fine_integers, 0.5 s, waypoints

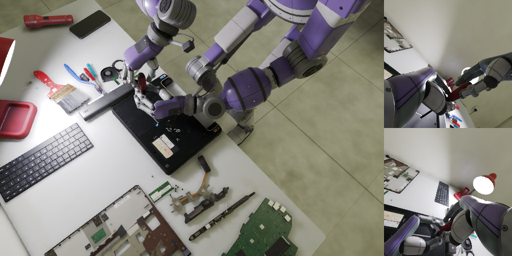R 419 -76 152, 3 3 -100, 95 -30 2, 21, tips 14 28 124, 24 63 125, 6 65 125, -10 43 56. L 425 -82 107, 21 -98 -2, -98 -21 -5, 10, tips 16 -30 125, 21 -54 126, 4 -55 125, -10 -34 100. Base. Camera 655 340 788, -35 -30 -89, -76 65 8
41852,-7583,15214,-25325,-18499,-628,2107,1396,2815,12350,2357,6314,12480,640,6530,12500,-1024,4280,5582,42531,-8177,10675,13589,-11525,13885,958,1552,-2987,12483,2105,-5418,12569,393,-5474,12532,-1006,-3440,9951,0,0,0

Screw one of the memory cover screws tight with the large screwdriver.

41612,-8168,16014,-12037,-29176,-564,3989,1470,1927,12453,2357,7407,12479,642,7364,12500,-1019,4034,6498,42542,-8123,10679,13588,-11511,13897,1067,1549,-2989,12482,2105,-5397,12562,394,-5480,12530,-1006,-3433,9953,0,19,0
